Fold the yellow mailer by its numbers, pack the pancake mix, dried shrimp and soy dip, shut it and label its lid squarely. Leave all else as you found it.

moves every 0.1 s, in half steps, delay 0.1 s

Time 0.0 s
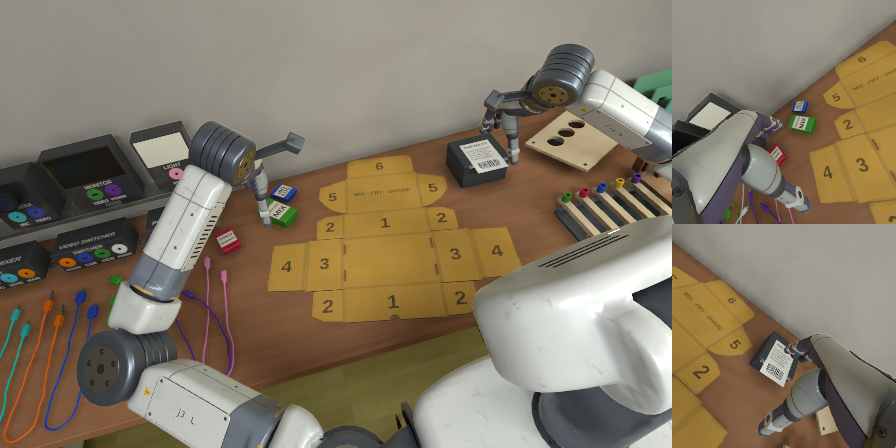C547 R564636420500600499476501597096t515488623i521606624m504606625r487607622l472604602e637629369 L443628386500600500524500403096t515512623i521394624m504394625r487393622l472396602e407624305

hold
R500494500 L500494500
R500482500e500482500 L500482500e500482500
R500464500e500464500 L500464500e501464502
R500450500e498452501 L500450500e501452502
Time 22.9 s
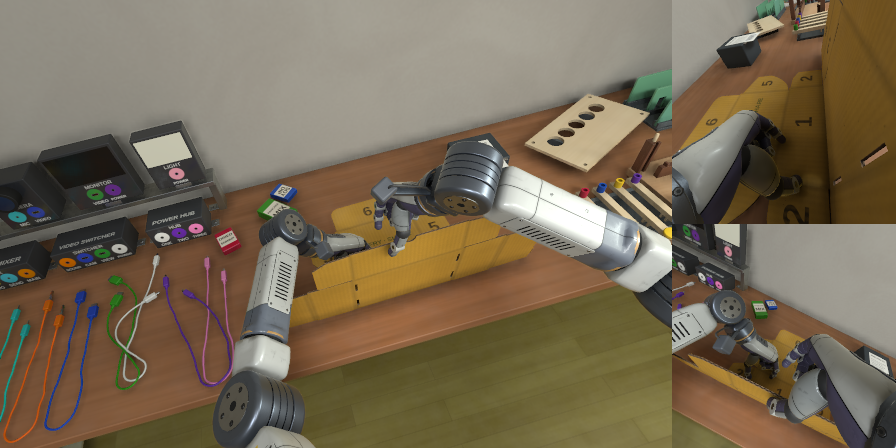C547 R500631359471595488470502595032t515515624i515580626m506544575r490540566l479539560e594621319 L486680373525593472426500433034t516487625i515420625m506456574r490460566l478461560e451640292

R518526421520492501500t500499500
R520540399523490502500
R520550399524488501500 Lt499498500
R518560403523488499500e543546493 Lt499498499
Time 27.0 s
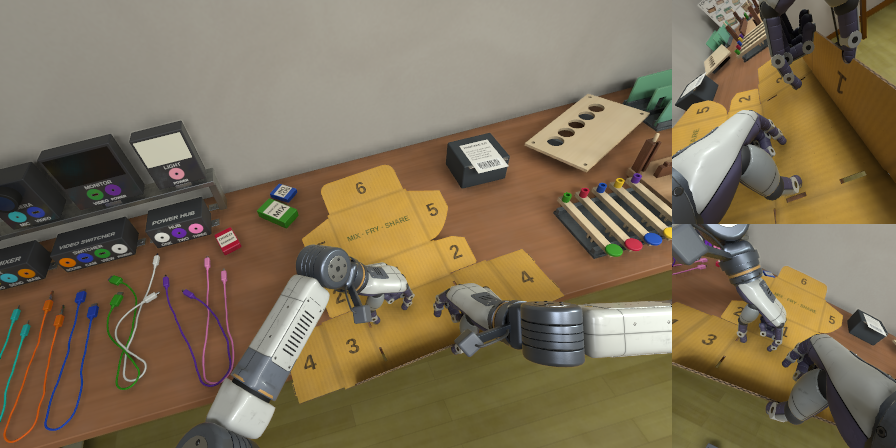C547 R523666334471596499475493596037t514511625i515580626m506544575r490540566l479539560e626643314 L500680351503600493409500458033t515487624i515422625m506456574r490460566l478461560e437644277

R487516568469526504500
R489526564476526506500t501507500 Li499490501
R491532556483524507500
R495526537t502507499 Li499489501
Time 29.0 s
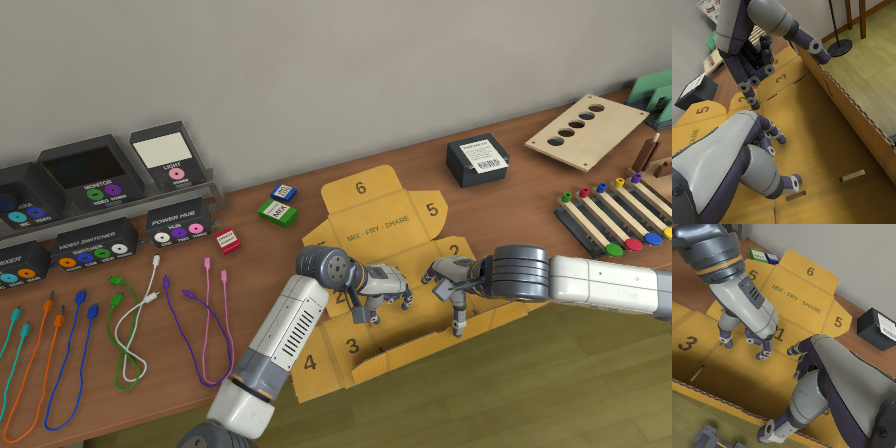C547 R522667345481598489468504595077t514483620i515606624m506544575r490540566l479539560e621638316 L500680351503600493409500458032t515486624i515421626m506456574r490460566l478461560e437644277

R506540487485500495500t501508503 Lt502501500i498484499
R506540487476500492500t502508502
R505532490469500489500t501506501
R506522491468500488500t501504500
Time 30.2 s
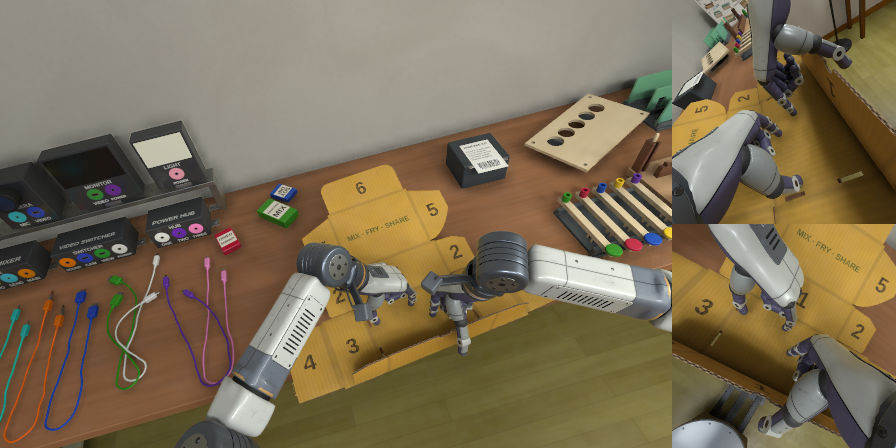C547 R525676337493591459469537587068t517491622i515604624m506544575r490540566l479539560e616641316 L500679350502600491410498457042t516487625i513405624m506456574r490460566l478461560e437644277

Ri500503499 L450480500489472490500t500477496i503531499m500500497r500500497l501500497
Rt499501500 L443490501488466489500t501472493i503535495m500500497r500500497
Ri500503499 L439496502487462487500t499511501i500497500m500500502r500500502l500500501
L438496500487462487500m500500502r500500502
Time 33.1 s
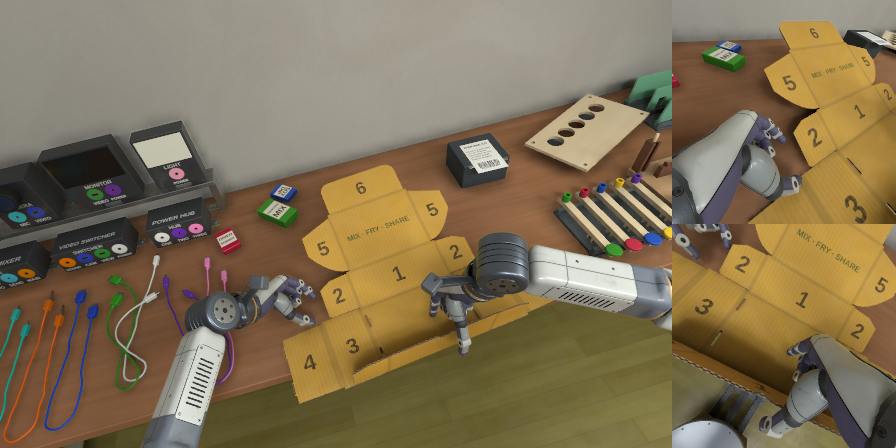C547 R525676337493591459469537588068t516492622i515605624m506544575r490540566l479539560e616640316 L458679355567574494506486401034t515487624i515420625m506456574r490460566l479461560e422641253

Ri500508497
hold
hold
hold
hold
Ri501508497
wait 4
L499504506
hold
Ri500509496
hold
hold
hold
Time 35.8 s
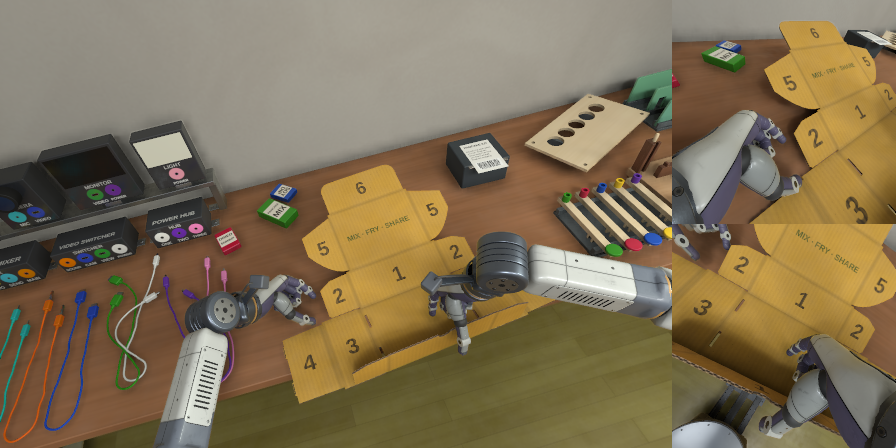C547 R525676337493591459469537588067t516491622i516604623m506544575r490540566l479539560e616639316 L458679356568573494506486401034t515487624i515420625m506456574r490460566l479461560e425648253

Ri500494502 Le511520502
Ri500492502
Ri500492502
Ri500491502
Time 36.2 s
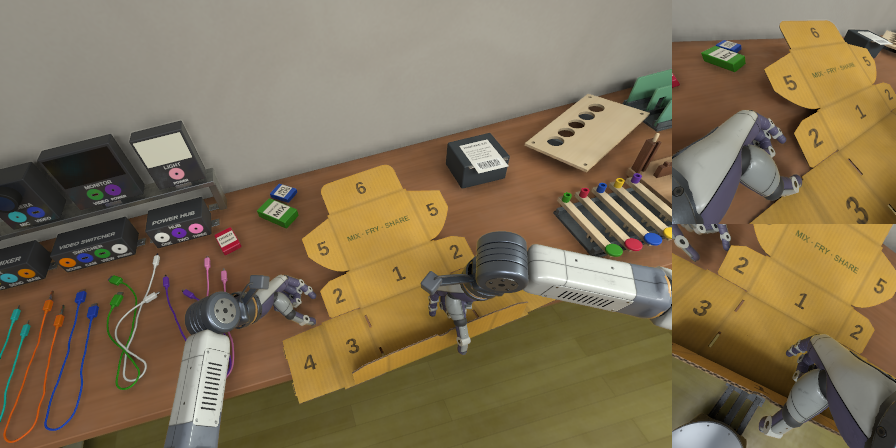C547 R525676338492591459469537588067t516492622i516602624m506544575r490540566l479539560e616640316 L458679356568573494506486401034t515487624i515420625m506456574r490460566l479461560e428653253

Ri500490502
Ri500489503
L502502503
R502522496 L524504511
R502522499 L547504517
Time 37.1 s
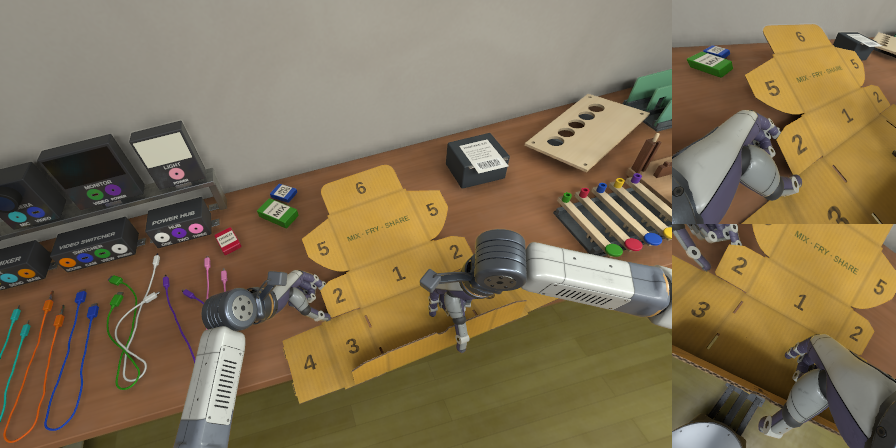C547 R525676339493591459469537588065t516491622i516599626m506544575r490540566l479539560e616639316 L467675355567574495503490401034t515487624i515419625m506456574r490460566l479461560e428653253

Ri500494501 L543462489504522499500
L549470499503524501500
L555484507508526502500
R502522496 L550496508514522503500
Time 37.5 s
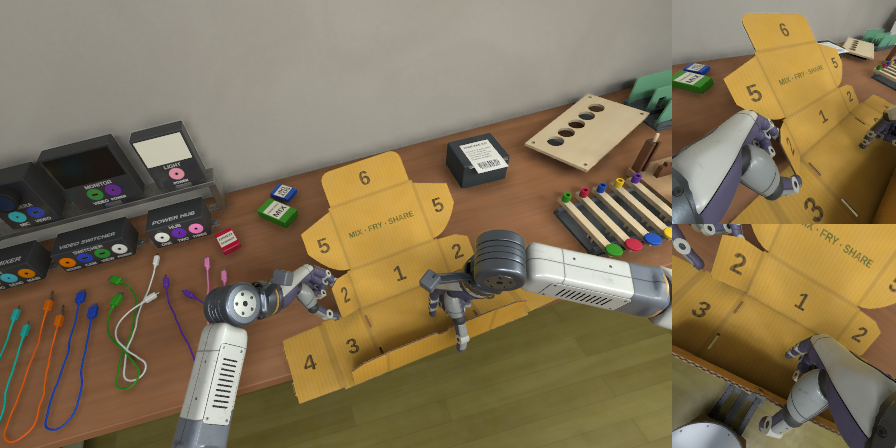C547 R525676338493591459469537588065t516492622i515599625m506544575r490540566l479539560e616639316 L474669353566574489490494401034t515487624i514420625m506456574r490460566l479461560e429652255

L503504491510504501500i501500500
L446506466502482496500
L427508440499466498500
L452508424499460503500
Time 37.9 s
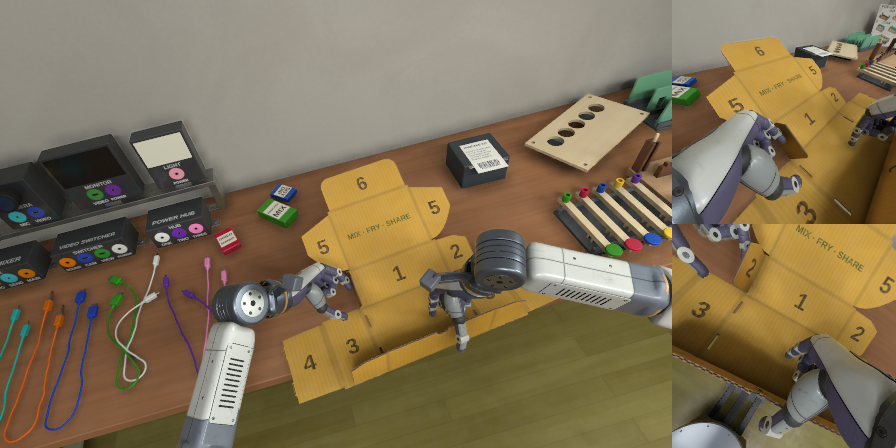C547 R525676339492591459469537588065t516491622i515599626m506544575r490540566l479539560e616639316 L475668351565576491487500401034t515487624i515420625m506456574r490460566l479461560e428653252

Ri500494501 L487506415499462510500
L508504414499466513500
Rt500500501 L517504420498472511500
Ri500493502 L520504432498480508500e470352455
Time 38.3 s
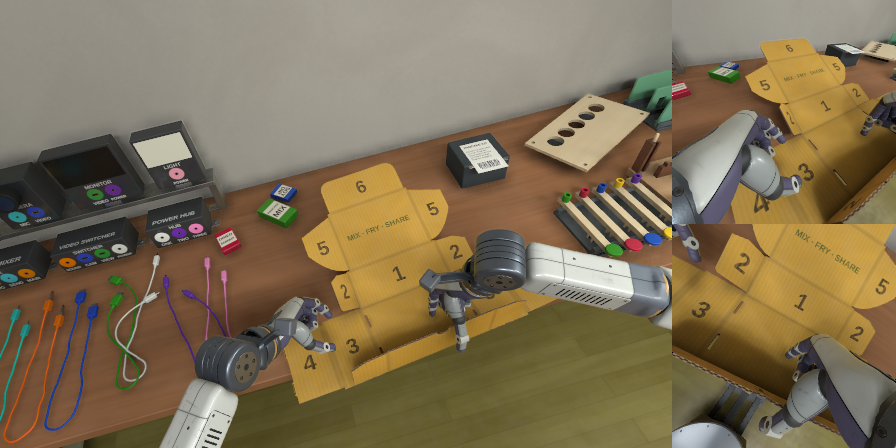C547 R524676339492591459469537588065t516491622i515599625m506544575r490540566l479539560e616639316 L470669333560580510516500401034t515487624i515420625m506456574r490460566l479461560e415633225

L524506446498486508500e482322495
L528508448497490509500e496328512
Rt500502500 L530508459497492507500
L535508487
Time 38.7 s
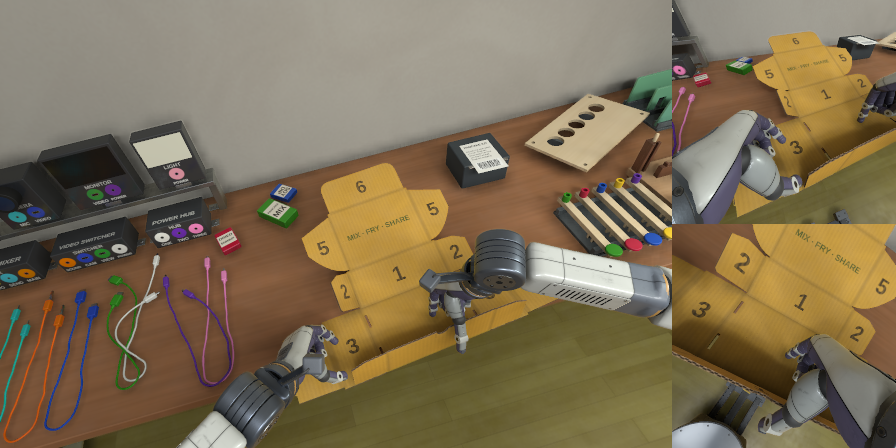C547 R525676339492591459469537588065t517491623i515599626m506544575r490540566l479539560e616640317 L475670321553584514525500403034t515487624i515420625m506456574r490460566l479461560e413604224

Ri500495501 L539508515499496498500e505664497
L524508540497492499500e517680515
Ri500496500 L504502557498488501500e526642533
Ri500497500 L496502567498484501500e529606548
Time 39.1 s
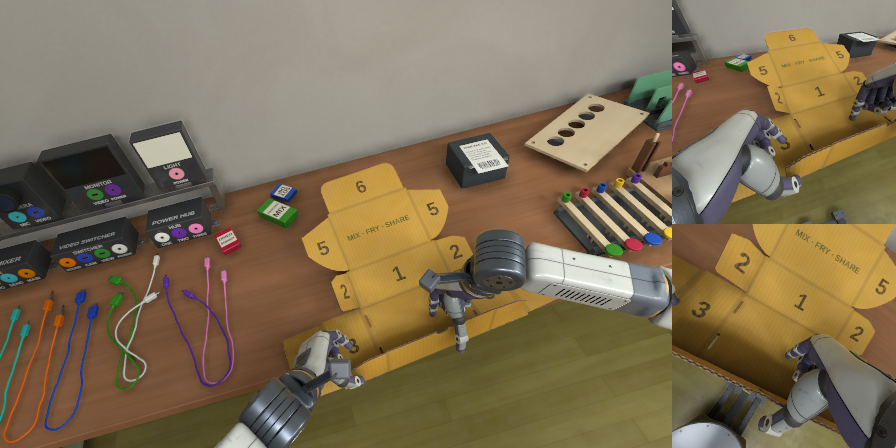C547 R524676339493591459469537588065t516492623i515599626m506544575r490540566l479539560e616639316 L481671323553584516529500404034t515487624i515420625m506456574r490460566l479461560e414628224

L503500567500482500500e536592558
Ri500497501 L523500564499488498500
Ri500496501 L540500557497496499500
Rt501500500 L556502545494508499500t502497500
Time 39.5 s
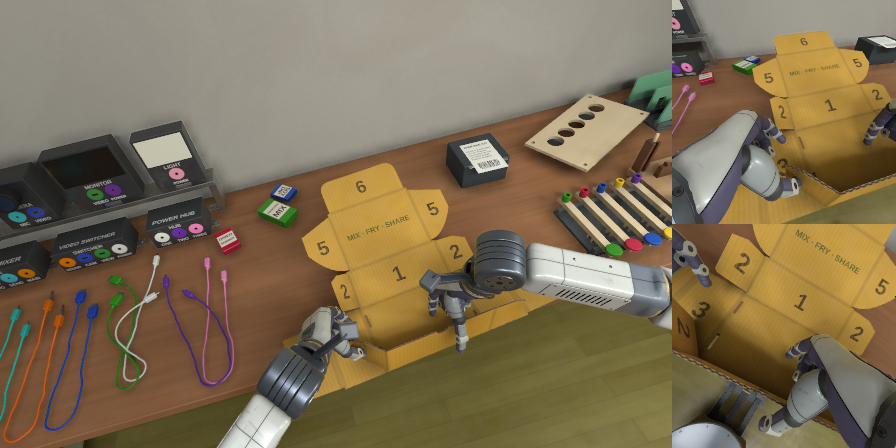C547 R525676339492591459469536588065t516492623i515599625m506544575r490540566l479539560e616639316 L483671337551584520538499408035t514489624i515420625m506456574r490460566l479461560e423651239

L566502531492518498500
Ri500495501 L568506516490526495500
L564508503488528493500t503498500
L557512492490528492500t503499501
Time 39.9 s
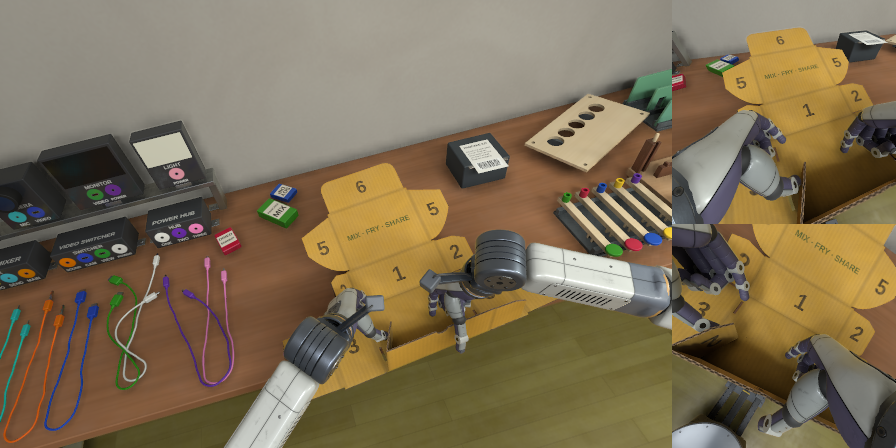C547 R525676339492591460469536588065t517492623i515599625m506544575r490540566l479539560e616639316 L494671342554584510528494404033t514486624i515420625m506456574r490460566l479461560e428655249

Ri500494501 L550512484490526492500
L533510488491518494500t502501501
L512504497t501502500
Ri500493502 L469498511506494494500
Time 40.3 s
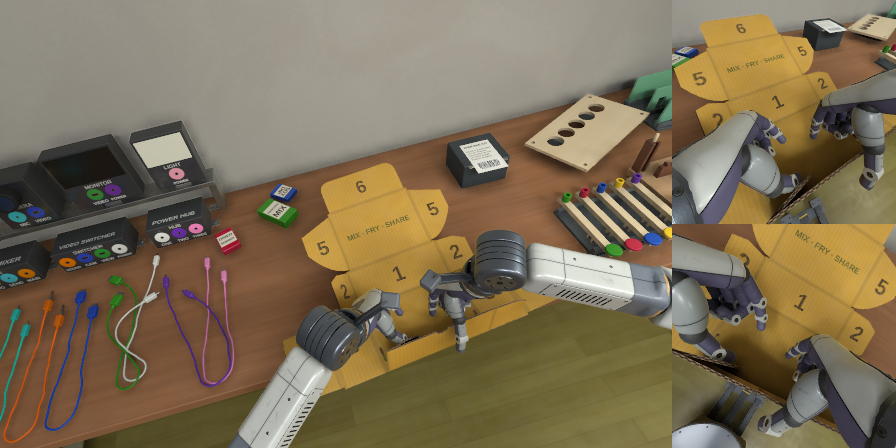C547 R525676339492591460469536588065t517491623i515599625m506544575r490540566l479539560e616639316 L504673339558581495511486402031t516484625i515420625m506456574r490460566l479461560e431657253

L424492523515484490500t500503500
L393492512516480485500
L385498489514484481500t499502500
L388504461510488482500
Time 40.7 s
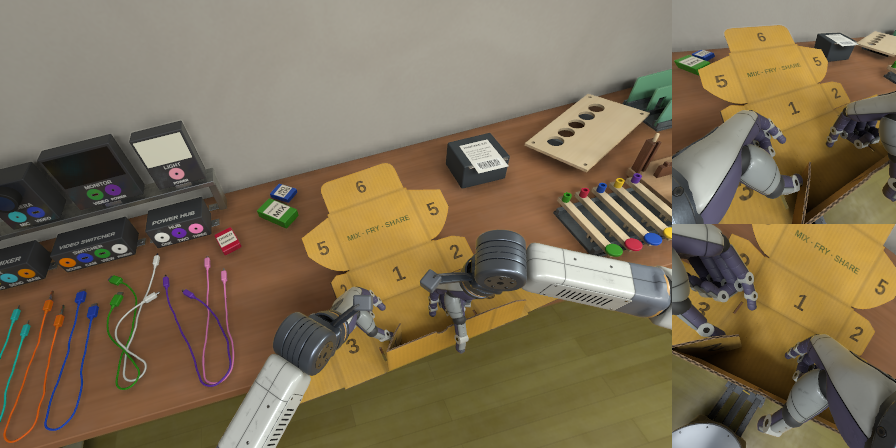C547 R525676339492591460469536588065t517491623i515598626m506544575r490540566l479539560e616639316 L493671341563578505518492402033t516487625i515420625m506456574r490460566l479461560e426654245

Ri500495501 L399504444509494485500t499500499e442388390
L433502456505498490500e457394428
Ri500496501 L471500481e480442470
L496502501
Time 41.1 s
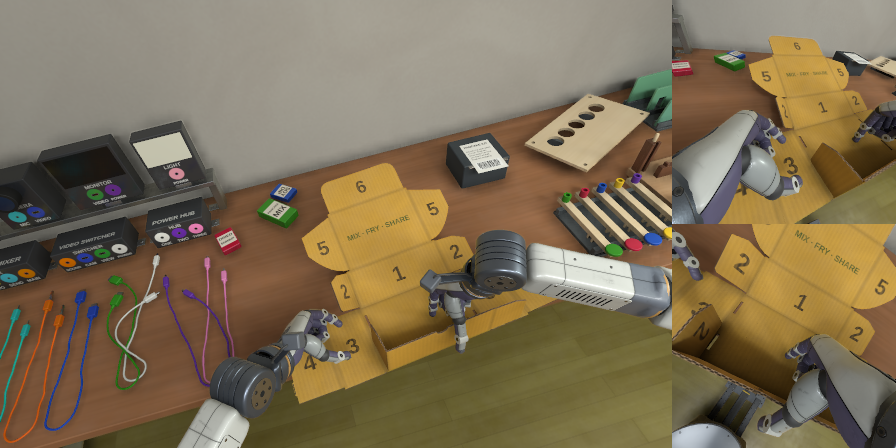C547 R525676339492591460469536588065t517491623i515599626m506544575r490540566l479539560e616640316 L474671332570570513522496403034t515487624i515420625m506456574r490460566l479461560e416636225

Ri500496501 L501504504500500500500
Ri500497500
Ri500498500
Ri500498500
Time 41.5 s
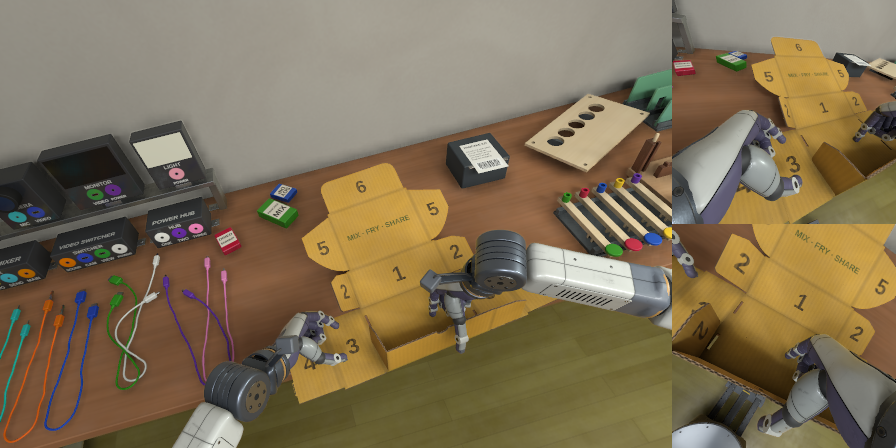C547 R525676339492591460469536588065t517491623i515599626m506544575r490540566l479539560e616640316 L473671332571569514522497403034t515487624i515420625m506456574r490460566l479461560e416635224

hold
L498502501
hold
Ri500497501
Ri500496501 L501500502
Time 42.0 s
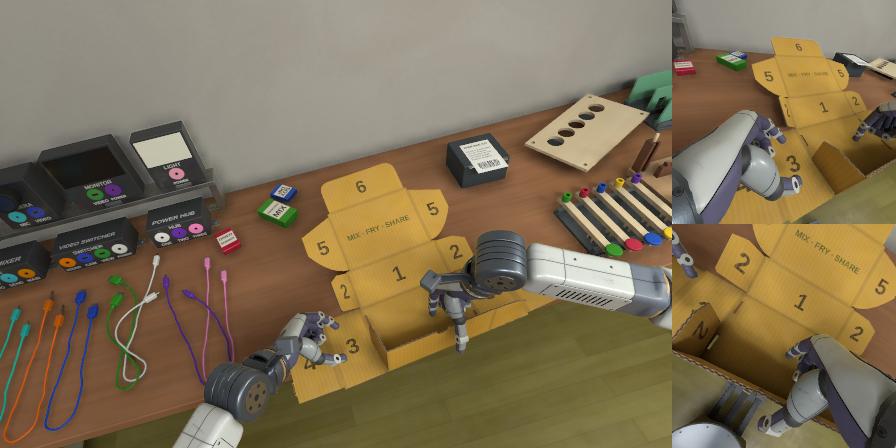C547 R525676339492591460469536588065t517491623i515599625m506544575r490540566l479539560e616640316 L473671332571569514522496403034t515487624i515420625m506456574r490460566l479461560e416634224

hold
L499502503
Ri500495501
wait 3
Ri500495501
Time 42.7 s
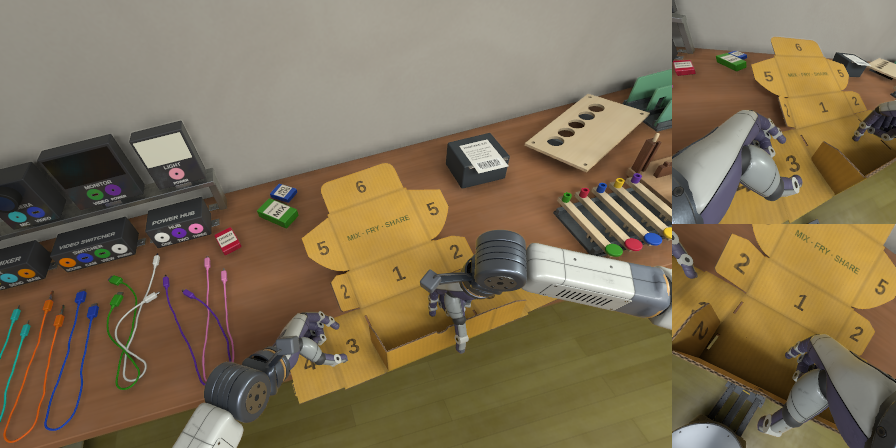C547 R525676339492591460469536588065t517491623i515599625m506544575r490540566l479539560e616640316 L473671332571569514522496403034t515487624i515420625m506456574r490460566l479461560e416634224

hold
Ri500494501
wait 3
Ri500493502
hold
hold
Ri500493501
Ri500494501
Ri500495501
hold
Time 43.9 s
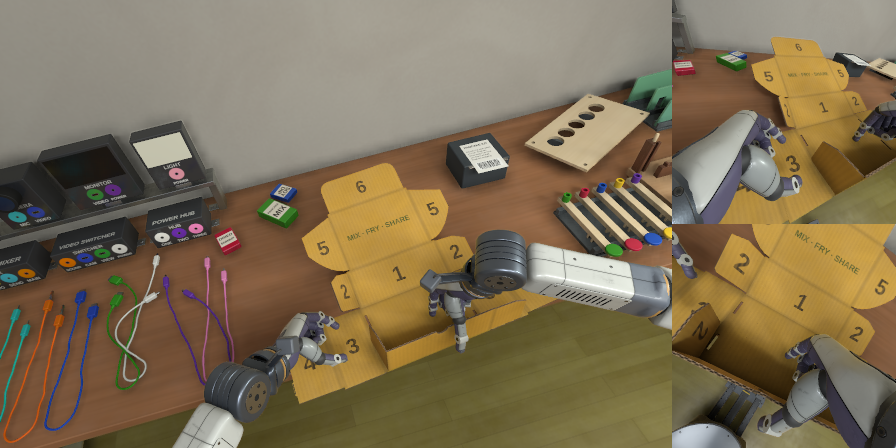C547 R525676339492591460469536588065t517491623i515598626m506544575r490540566l479539560e616640316 L473671332571569514522496403034t515487624i515420625m506456574r490460566l479461560e416634224

hold
Ri500495501
hold
Ri500496501
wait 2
Ri500497500
hold
Ri500498500
hold
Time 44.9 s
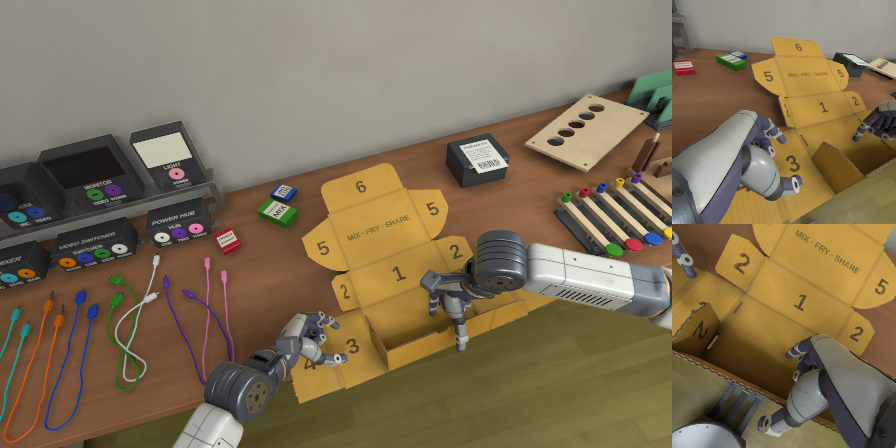C547 R525676339492591460469536588065t517491623i515599625m506544575r490540566l479539560e616640316 L473671332571569514522496403034t515487624i515420625m506456574r490460566l479461560e416634224

Ri500497501
Ri500496501
Ri500495501
hold
Ri500495501
hold
Ri500494501
L497502499t500508500i500491500
Ri500493502 L489506490501500497500t500520500i500480500e491460489
L480508480t500522499i500477498e486426485
Ri500493502 L476510475501500497500t500516499e486402493
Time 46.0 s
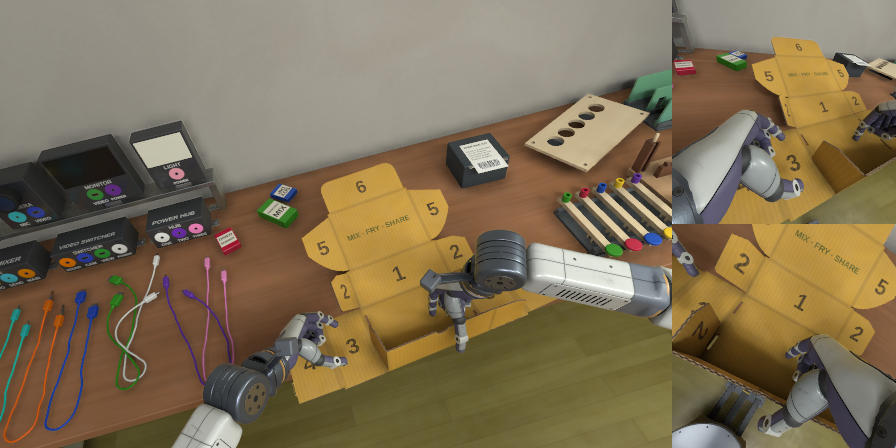C547 R525676339492591460469536588065t517491623i515598625m506544575r490540566l479539560e616640316 L473671331571569514522497403048t515496624i515409626m506456574r490460566l479461560e415632223

Ri500493501 L479508475501502497500
Ri500494501e496510498 L480510477501500497500e495396510
L473510477i500499500
Ri500495501 L469510475503498498500
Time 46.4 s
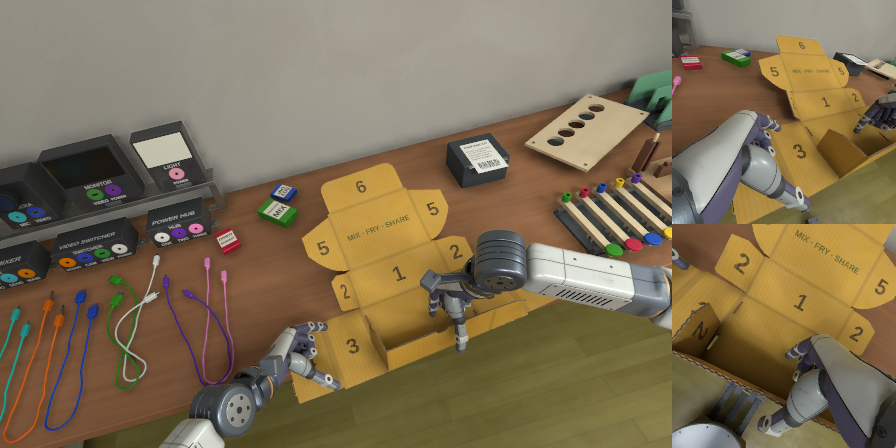C547 R525676339492591460469536588065t517491623i516598626m506544575r490540566l479539560e616640316 L468673325572568514522497402071t515512623i515395623m506456574r490460566l479461560e413608223

L467510471502500496500
L471512471
L473512470501500497500
Ri500495501 L475512473501500497500
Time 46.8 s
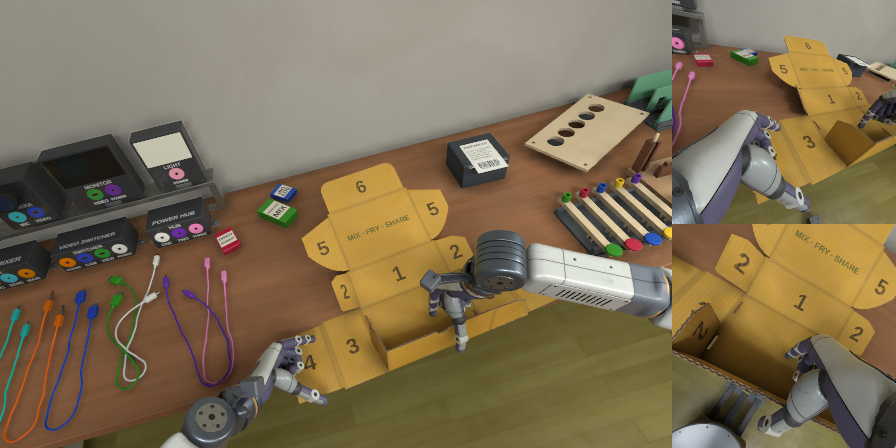C547 R525676339492591460469536588065t517491623i515598626m506544575r490540566l479539560e616640316 L463674320573566515522498403072t515512623i515394624m506456574r490460566l479461560e413605220

L476510475501500497500
L475510476501500497500
Ri500496501 L476510475501500497500
L477510477501500497500
